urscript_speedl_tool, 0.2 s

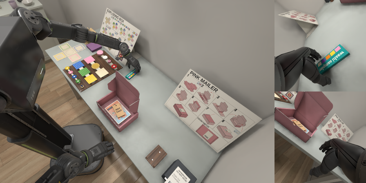R -126 730 152, 11 99 9, 78 -14 62, 64, tips 13 1 104, 17 77 105, 3 77 105, -11 78 102, -24 79 90. L 15 830 782, 8 99 9, -82 1 58, 67, tips 13 0 104, 18 -77 105, 4 -81 106, -10 -80 102, -23 -80 90. Base. Camera 858, 4 82 57, 100 -5 0

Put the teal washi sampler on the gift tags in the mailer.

speedl(in_tool([0.002, -0.001, -0.002, 0.00, 0.00, 0.00]), a=5) # right
rq_move(51) # right
set_thumb([0.000, 0.000, 0.000]) # right
set_index([0.000, 0.000, 0.000]) # right
set_middle([0.000, 0.000, 0.000]) # right
set_ring([0.000, 0.000, 0.000]) # right
set_little([0.000, 0.000, 0.000]) # right
speedl(in_tool([0.105, -0.036, -0.026, 0.00, 0.15, 0.21]), a=5) # left
rq_move(43) # left
set_thumb([0.000, 0.000, 0.000]) # left
set_index([-0.002, -0.012, 0.000]) # left
set_middle([-0.001, 0.003, -0.005]) # left
set_ring([0.000, 0.000, 0.000]) # left
set_little([0.000, 0.000, 0.000]) # left
set_base([0.000, 0.000, 0.00])
